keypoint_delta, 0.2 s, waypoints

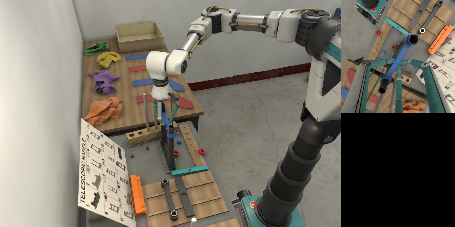R -34 712 775, 6 100 0, -96 5 -26, 11, tips 0 -17 199, 6 7 198, -6 7 197. Base. Camera 951, -1 65 76, 100 2 0

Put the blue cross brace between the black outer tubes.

R501550500487501498509499502t500512496i495492497m506492497 B500500500
